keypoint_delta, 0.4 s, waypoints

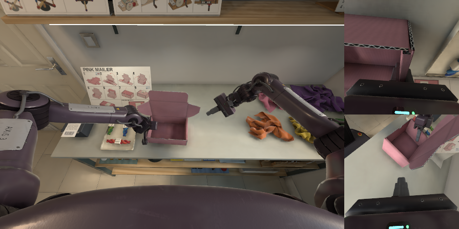R 203 558 405, -62 78 4, -55 -47 69, 0. L -133 675 396, 4 87 49, -100 0 9, 9. Base. Head 0 54. Camera 1561, 0 82 58, 100 0 0

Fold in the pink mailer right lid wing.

R484510548463469485467466497 L498509495506495509497495509 B500500500
